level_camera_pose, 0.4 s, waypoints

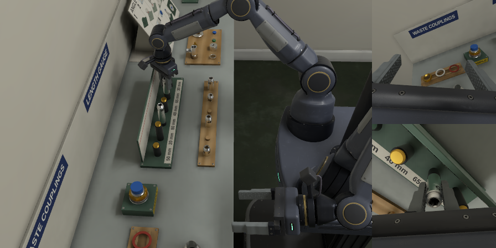R -129 963 1082, 0 100 0, -67 0 74, 24. L 84 725 396, -97 21 15, 22 43 88, 110. Base. Camera 1047, -4 74 67, 100 5 0
R468741520500600500433500574024 L521681349403521515522543588110 B500500500

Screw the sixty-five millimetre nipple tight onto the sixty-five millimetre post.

R468741520500600500416500555037
